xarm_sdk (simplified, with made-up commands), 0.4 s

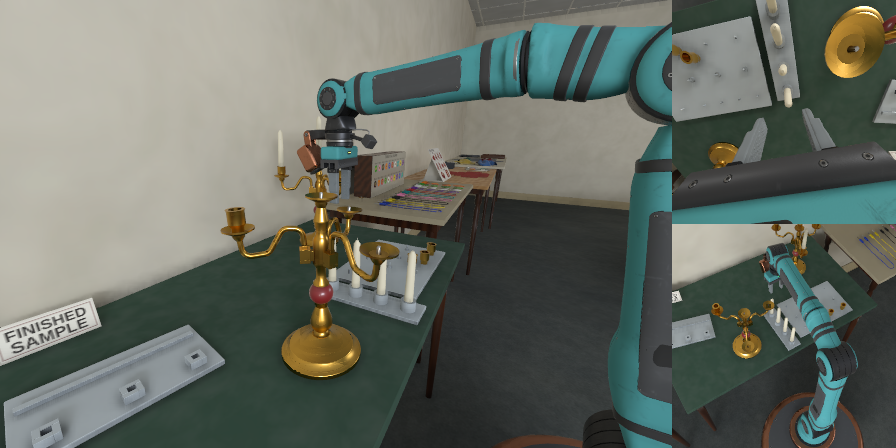R 664 146 264, -1 -1 -100, -44 90 0, 50. Base. Camera 67 605 411, 77 -58 -28, -60 -80 1
arm.set_servo_cartesian([663.8, 146.5, 263.8, -179.9, -1.0, -153.6])
arm.set_gripper_position(390)
base.move(0.0, 0.0, 0.0)

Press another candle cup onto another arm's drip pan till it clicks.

arm.set_servo_cartesian([663.2, 44.1, 206.2, -179.8, -0.8, -145.1])
base.move(0.0, -0.1, 0.0)
